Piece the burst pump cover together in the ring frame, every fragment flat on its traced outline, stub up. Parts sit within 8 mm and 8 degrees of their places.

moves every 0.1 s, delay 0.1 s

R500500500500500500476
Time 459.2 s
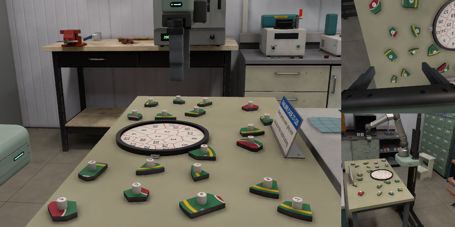C516 R503530408500600500513500599110e418441411

R502501500
R504503499500499500460
R511509496500499500460
R520516492500499500460
R529524489500499500500
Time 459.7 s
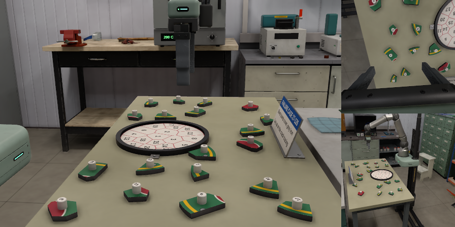C516 R507533407500600500512500599103e421442411

R534529488500499500460
R535531487500498500462
R536532487
R536532487500499499500
R536533487500498499500
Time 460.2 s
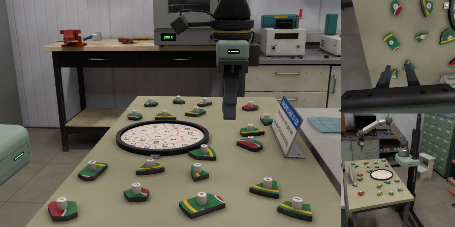C516 R526550400499600500509500600032e442454408

R536532487
R536532487500499499500
R535532487500499499500
R534532488500498499500
R529529490
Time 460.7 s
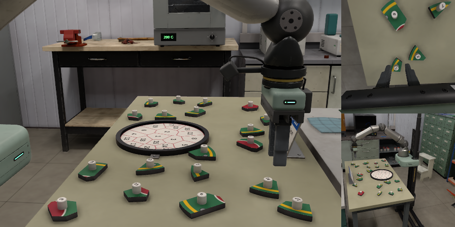C516 R546568393500600500506500600032e461474404

R521523493499499500500
R512515496
R505509499500499499500
R501503499
hold
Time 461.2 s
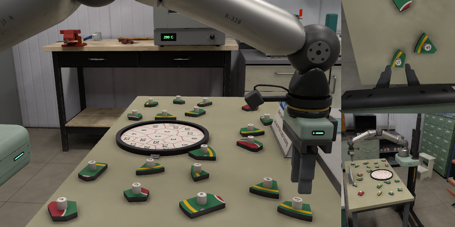C516 R554578390500600500504500600032e469489401

hold
R499503500
R499508500
R499512501
R499515501
R499514500
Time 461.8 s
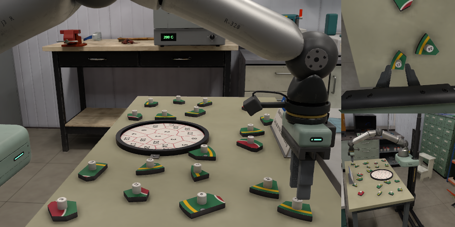C516 R553581390500600500504500600032e470489401

R500512500500500500493
R500509500
R500506500
hold
hold
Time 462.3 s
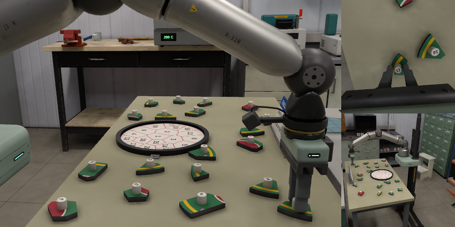C516 R553587390500600500504500600025e471492401

R500500500500500500475
hold
hold
hold
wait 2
R500492500
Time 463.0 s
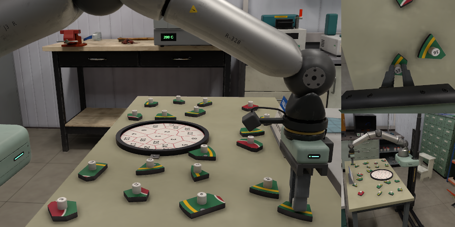C516 R553587390500600500504500600016e471492401

R499483502
R494474507500502500500
R487470514500503500500
R477475523500503500500
R469485532500503500500
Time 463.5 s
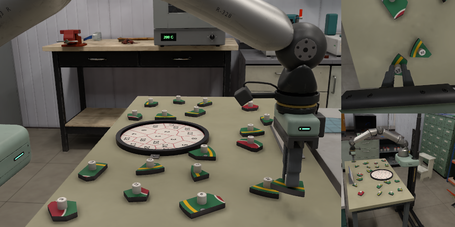C516 R549575394500600500507500600016e467484403

R465493537500503501500
R464497538500503501500
R463500538500504500500
R462500539500504500500
R463499539500503501500
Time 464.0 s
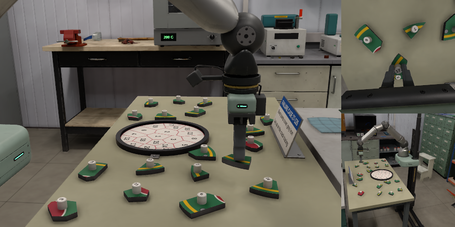C516 R529573415500600499514500599016e455466414

R464499539500503501500
R463499539501503500500
R462499538501503500500
R463500538500503501500
R463500539500504501500
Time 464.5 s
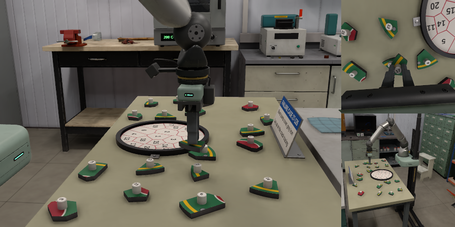C516 R508573437500600500520500598016e442455424

R463499539500504500500
R463499538500503500500
R463500539500503500500
R463500539500503501500
R464502537500503501500
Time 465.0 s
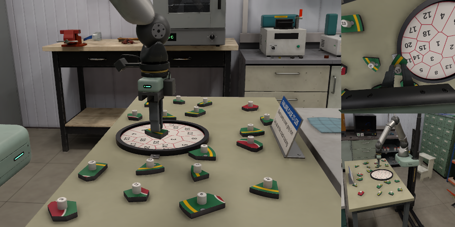C516 R487573459500600499526500596016e430449433

R467505534500503500500
R474509527501503500500
R483511518501503500500
R492513509
R497512504
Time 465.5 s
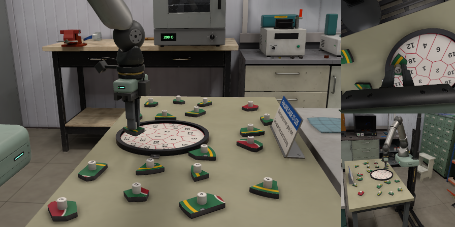C516 R473577473500600500532500595016e425448441

R500509500
R500506499
R500503500
hold
hold
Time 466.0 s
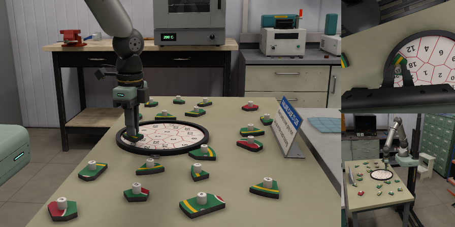C516 R473581474500600500532500595016e427450443

hold
R501503500500501500500
R500507500
R500508499
R499507498
R499505499
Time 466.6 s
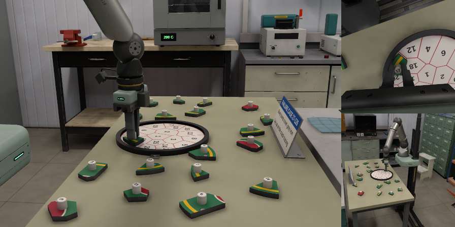C516 R473584473500600500532500595016e428452444

R499503500
hold
R500501500500500500510
R500501500500500500508
hold
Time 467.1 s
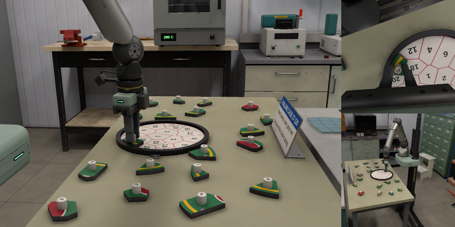C516 R473585473500600500532500595026e429452445

hold
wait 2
R500492500
R501484499500500500508
R503477497500503500500
R507475494500506500500
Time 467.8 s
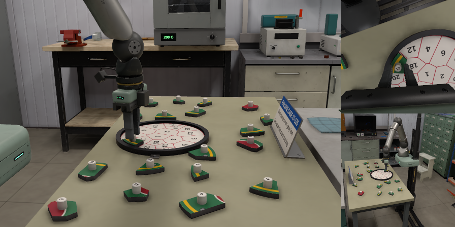C516 R473582473500600500532500595032e427451444

R516480486500508500500
R526487478500510500500
R534494471500511500500
R537499467500511500500
R539501466500511501500
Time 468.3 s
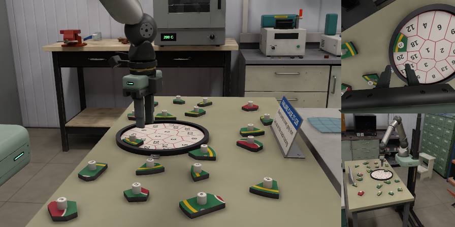C516 R484573464500600500548500588032e427448438

R540500466500512500500
R539500466500512500500
R539500465499511500500
R540500465499511499500
R539500466500511499500
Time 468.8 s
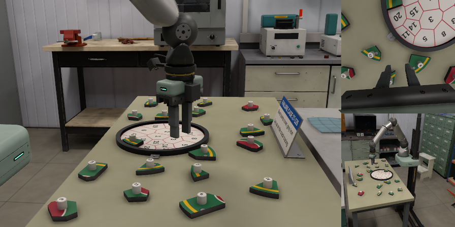C516 R506573444499600500566501575032e439455433

R539500466500511500500
R539501466500512500500
R539503466500512499500
R539505466500511499500
R538508467500511500500
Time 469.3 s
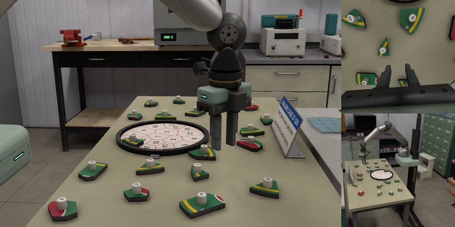C516 R528573425500600500581500559032e452465426

R535511469500511500500
R527512476500511499500
R518511485500510499500
R510509493500506499500
R504506497
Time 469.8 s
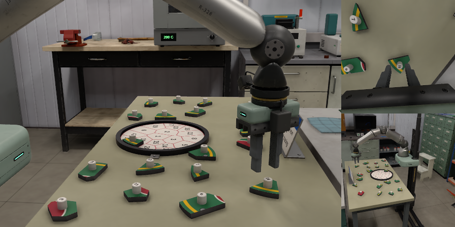C516 R544579411500600500591500540032e464479420

R500503499
R499501500500500500500
R500500500
hold
hold
R500504500
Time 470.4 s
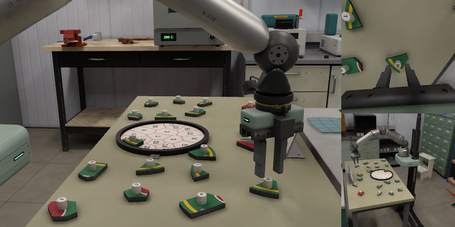C516 R545581410500600500592500539032e465481420

R500508500
R500511500
R500512500500500500493
R500510500
R500506500
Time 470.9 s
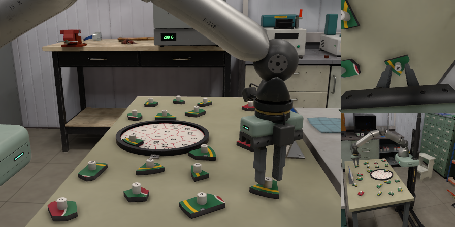C516 R545585410500600500592500539025e467483420

R500502500
hold
R500500500500500500475
hold
hold
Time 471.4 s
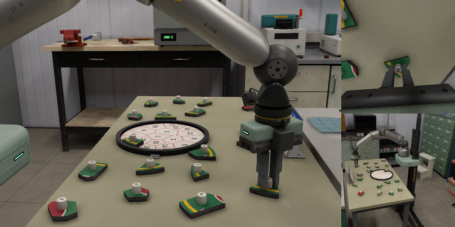C516 R545587410500600500592500539016e467484420

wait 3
R500492500
R499483501500498500500
R498474505500492500500
R497471509500486500500
R495475515500483500500
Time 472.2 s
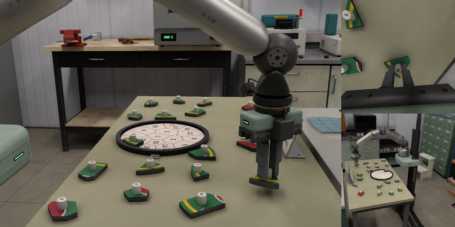C516 R545580411500600500590500544016e465480420

R492484520500481500500
R491493522500481500500
R491498524500482500500
R491500524500481500500
R491499524500481500500
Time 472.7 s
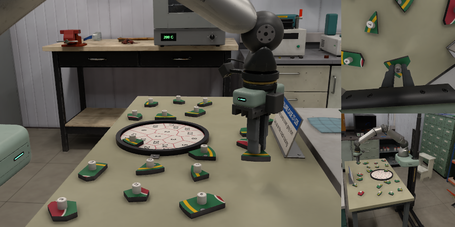C516 R541573421500600500569500572016e460473423

R491500523500482500500
R491500524500482500500
R491499524500481501500
R491499524500481500500
R491500524500481500500
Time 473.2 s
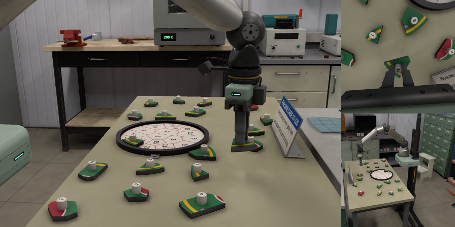C516 R536573435500600500539500592016e457470426

R490499524500482500500
R491499524500482500500
R491500524500481500500
R491500524500481500500
R491499524500481500500
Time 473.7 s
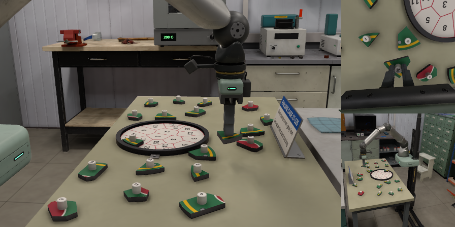C516 R531573448500600500503500600016e455468429

R491499524500481500500
R491500524500482500500
R491500523500482500500
R490500524500481500500
R490500524500481500500
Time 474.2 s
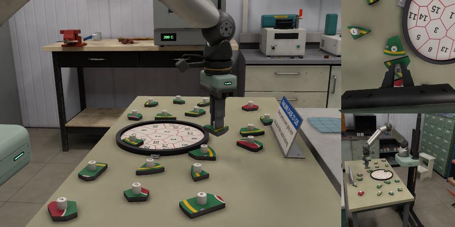C516 R526573462500600500467500594016e453468433

R491499524500482500500
R491499523500482500500
R491500524500481501500
R491500524500481500500
R491499524500481500500
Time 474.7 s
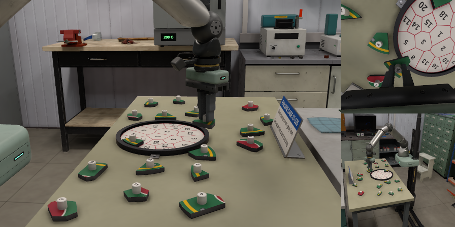C516 R520573475500600500435500576016e453468436

R491498524500481500500
R491500524500482500500
R491500524500482500500
R491499524500481500500
R491500524501481500500
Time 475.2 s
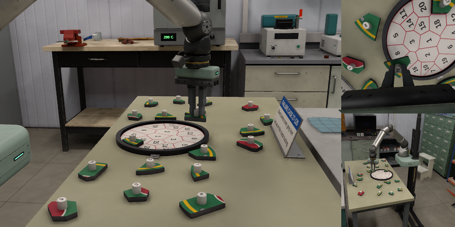C516 R515573489500600500412500548016e453470441

R490500524501482500500
R491502523500482500500
R492505521500481500500
R494509516500482500500
R496511511500484500500
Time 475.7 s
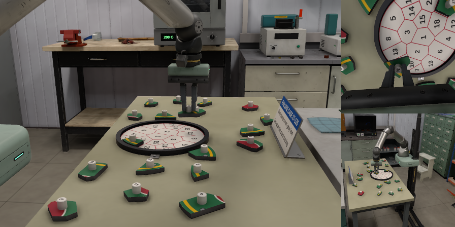C516 R510574501500600500401500513016e453473445

R497512506500490500500
R499512501
R500509500
R500507500500500500500
hold
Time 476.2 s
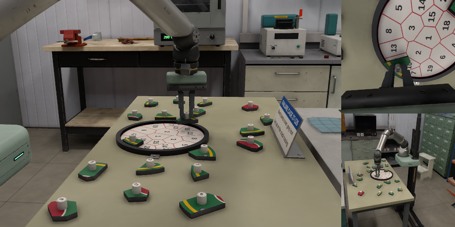C516 R509580504500600500400500497016e455477447

hold
hold
R501501499
R501503499
R501506499
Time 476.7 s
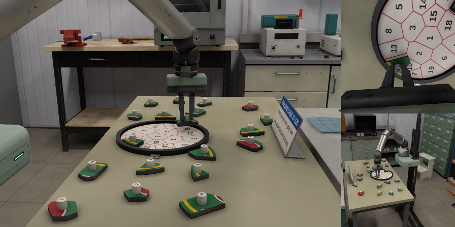C516 R509582504500600500400500497016e456478447

R501507500
R501506501
R501504501
R500503500
R500502500
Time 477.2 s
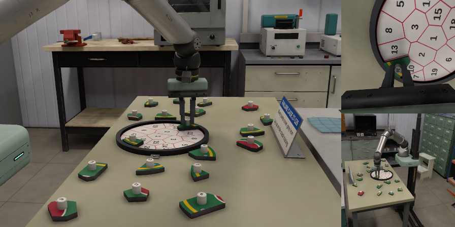C516 R510585504500600500400500497016e457480448

hold
R500501500500500500510
R500501500500500500508
hold
hold
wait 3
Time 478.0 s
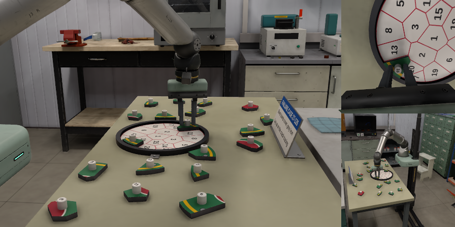C516 R510586504500600500400500497024e457480448

hold
R500492500
R500484500500500500508
R499478497500501500500
R497475491500503500500
R493479479500505500500
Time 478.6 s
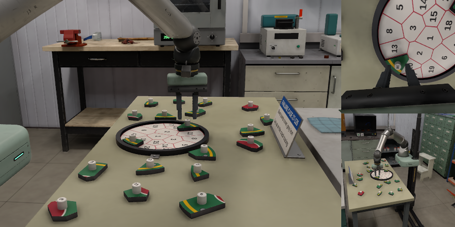C516 R510580504500600500400500498032e455477447

R489487468500507500500
R486494458500508500500
R484498453500507500500
R483500451500507501500
R483500451500507501500
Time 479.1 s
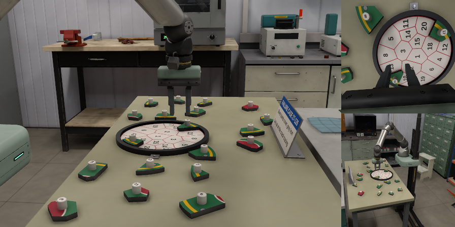C516 R503573485501600500401501510032e448463435

R484500451500507500500
R484500451500507500500
R484502451499507500500
R484505451499507500500
R484508453500507501500
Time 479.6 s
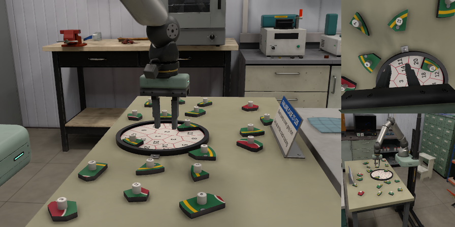C516 R494573458501600500403501524032e439452422

R485511456500507501500
R488512466500507500500
R492511477500506500500
R496508488499504500500
R499506496
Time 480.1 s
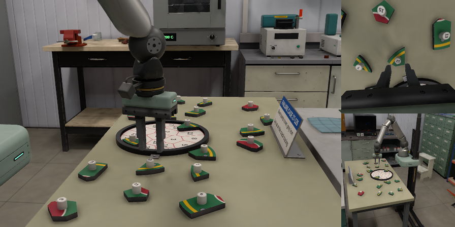C516 R487579437500600501407500537032e435449414

hold
R500501500
hold
hold
R500505500
R499509500
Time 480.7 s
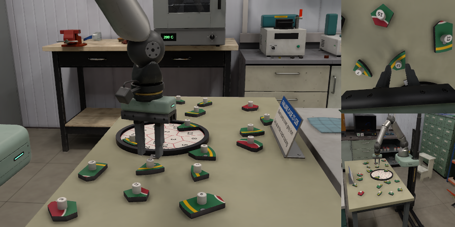C516 R486581436500600500407500538032e436450414

R499512500
R499512500500500500493
R500509500
R500506500
hold
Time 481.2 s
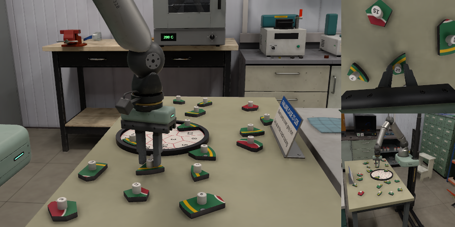C516 R486586436500600500407500538025e440452415

hold
R500500500500500500475
hold
hold
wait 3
R500492500500501500500
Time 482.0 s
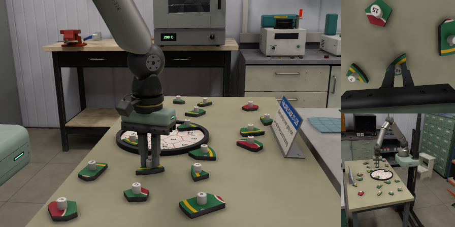C516 R486587436500600500407500538016e440453415

R500483501500502500500
R499474504500507500500
R498471508500513500500
R495476513500517500500
R493485517500518500500
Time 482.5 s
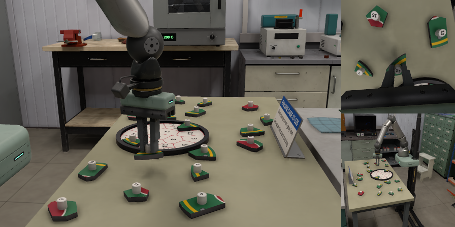C516 R486577437500600500412500548016e433448415

R493494520500518500500
R493498521501518500500
R492499521501518500500
R492500520500518500500
R492500521500518500500
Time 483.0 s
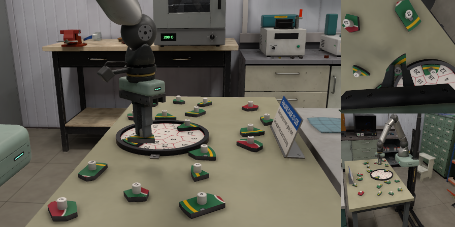C516 R482573448500600500434500576016e428446422

R493500521500519500500
R493499520500519500500
R492500521500518501500
R492500521501518500500
R493500521500518500500
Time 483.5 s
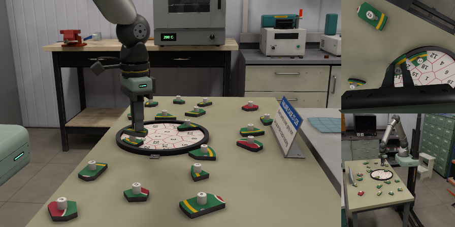C516 R477573460500600500465500594016e426446429

R492499520500518500500
R492499521500518500500
R492499521500518500500
R492500521500518500500
R492500520500518500500
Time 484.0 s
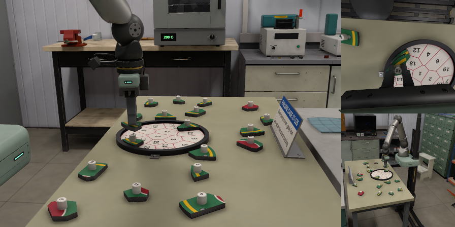C516 R473573471500600500500500600016e424447437

R493500520501518500500
R493502520501518500500
R493505519500518500500
R495509515500517500500
R496511510500515500500
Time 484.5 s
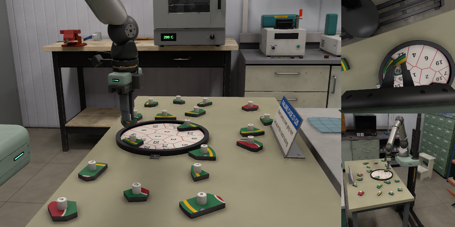C516 R469574483500600500535500594016e422448444

R498512504500510500500
R499512502500504500500
R500510500
R500506500
R500503499
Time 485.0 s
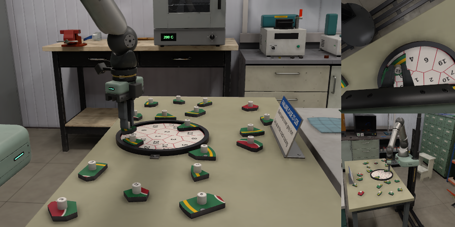C516 R468581485500600500549500587016e424451450

hold
R500500500
hold
hold
R500503500500501500500
R499506500
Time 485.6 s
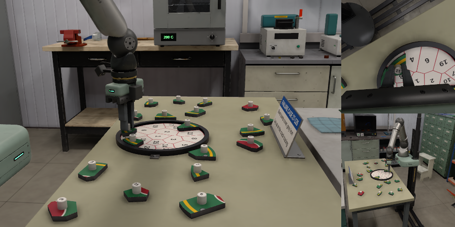C516 R468582485500600500549500587016e424452450

R498507500
R498507499
R499505499
hold
R500500500
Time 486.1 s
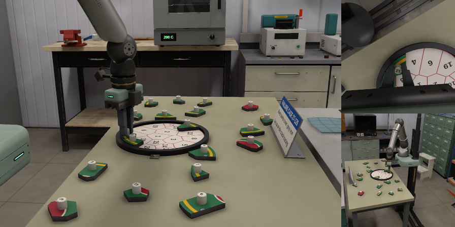C516 R467585485500600500550500587016e426453452

R500501500500500500510
R500501500500500500508
hold
hold
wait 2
R500492500
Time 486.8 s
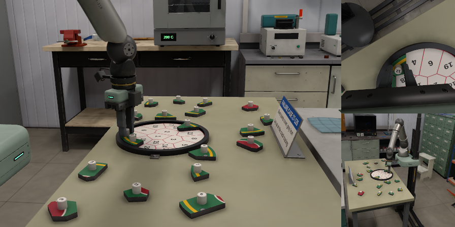C516 R467586485500600500550500587024e426454452

R500484501500500500508
R500477504500502500500
R500474509500503500500
R500479522500505500500
R500488535500507500500
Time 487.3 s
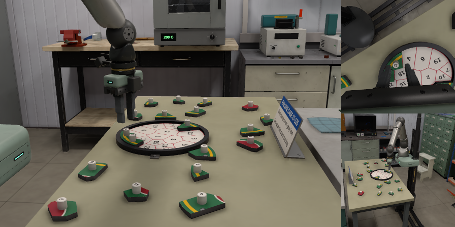C516 R467575488500600500553500585032e421450449

R501495547500507500500
R501499552500507500500
R500503554500507500500
R500505554500507500500
R501508553501507500500
